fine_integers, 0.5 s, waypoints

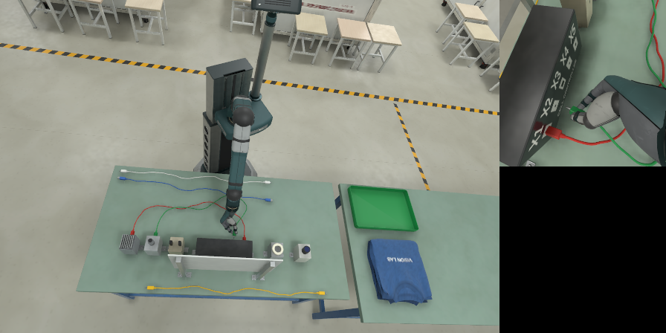R 605 -296 879, 76 19 -63, -41 -61 -68, 2, tips 19 35 124, 16 59 126, 7 46 62. Base. Camera 919 -593 2248, -39 35 -85, 48 87 14
60497,-29589,87933,-22435,9571,-9284,178,1851,3547,12441,1561,5894,12561,651,4556,6210,0,0,0

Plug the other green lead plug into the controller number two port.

60561,-29621,87973,-22438,9546,-9304,0,1600,5076,11829,1866,4171,11847,649,4577,6185,4,0,1
